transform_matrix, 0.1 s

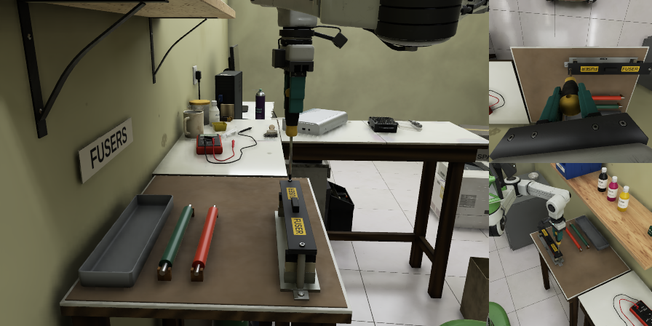R 656 16 252, 1 0 -100, -21 98 0, 31. Base. Camera 698 876 398, 7 -95 -31, -100 -7 0
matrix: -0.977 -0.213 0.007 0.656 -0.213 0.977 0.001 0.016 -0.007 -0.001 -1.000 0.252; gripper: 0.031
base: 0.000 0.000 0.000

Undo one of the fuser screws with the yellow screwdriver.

matrix: -0.740 -0.673 0.005 0.655 -0.673 0.740 0.004 0.015 -0.007 -0.001 -1.000 0.249; gripper: 0.022
